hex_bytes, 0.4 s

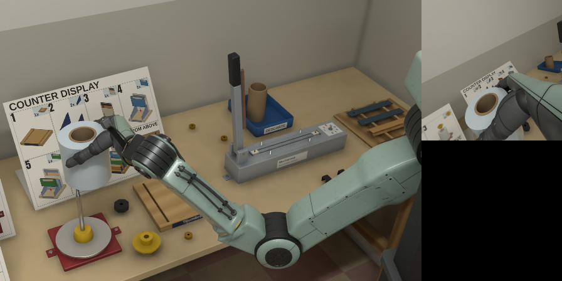R -256 795 1029, -83 52 19, 23 0 97, 105, tips 18 -9 148, 27 116 150, 4 115 150, -17 114 146. Camera 1101, 2 60 80, 100 -4 0

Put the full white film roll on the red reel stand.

8707488F18597FD7D9384800800800800800800800800800800800800
